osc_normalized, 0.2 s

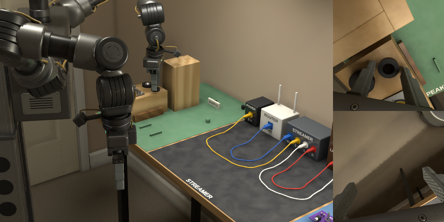R 259 -627 1072, 0 0 -100, 0 100 0, 110. L 443 227 915, 1 0 -100, -31 -95 0, 43. Camera 228 -1757 1782, 12 89 -44, 99 -13 0

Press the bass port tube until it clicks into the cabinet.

[0.000, 0.000, 0.000, 0.000, 0.000, 0.000, -1.00, 0.000, 0.000, 0.000, 0.000, 0.000, 0.000, 0.22]
